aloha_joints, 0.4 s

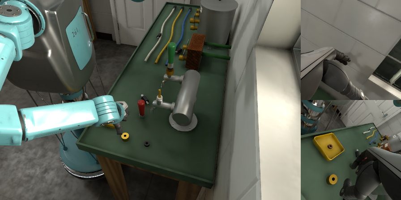R joints 78 87 -101 121 106 -41 -71, 328 -310 92, 12 -4 -99, 8 100 -3, 19, tips 17 23 106, 17 70 108, 6 44 74. L joints 77 7 -28 122 30 -102 108, 486 -3 551, 36 -86 -35, -92 -38 -1, 96, tips 15 12 123, 21 -106 124, 4 -106 125. Torso joints 333. Base. Camera 453 -746 704, -4 68 -74, 100 4 -2
[1.351, 0.116, -0.492, 2.137, 0.522, -1.785, 1.886, 1.00, 0.015, 0.012, 0.123, 0.021, -0.106, 0.124, 0.004, -0.106, 0.125, 1.361, 1.521, -1.771, 2.117, 1.855, -0.710, -1.233, 0.19, 0.017, 0.023, 0.106, 0.017, 0.070, 0.108, 0.006, 0.044, 0.074, 0.333, 0.000, 0.000, 0.000]

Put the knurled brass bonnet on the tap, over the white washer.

[1.351, 0.116, -0.492, 2.138, 0.522, -1.785, 1.886, 1.00, 0.015, 0.012, 0.123, 0.021, -0.106, 0.124, 0.004, -0.106, 0.125, 1.292, 1.474, -1.807, 2.032, 1.907, -0.613, -1.135, 0.19, 0.017, 0.022, 0.106, 0.017, 0.070, 0.108, 0.006, 0.044, 0.073, 0.333, 0.000, 0.000, 0.000]
